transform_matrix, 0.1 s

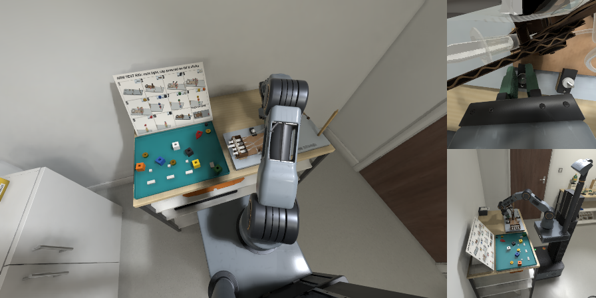R 483 -259 64, -41 -11 -91, -25 97 0, 18. Base. Camera 8 145 682, 54 -17 -82, -30 -95 0
matrix: -0.878 -0.248 -0.409 0.483 -0.223 0.969 -0.109 -0.259 0.423 -0.005 -0.906 0.064; gripper: 0.018
base: 0.000 0.000 0.000

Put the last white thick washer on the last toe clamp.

matrix: -0.878 -0.248 -0.409 0.483 -0.223 0.969 -0.109 -0.259 0.424 -0.005 -0.906 0.058; gripper: 0.000
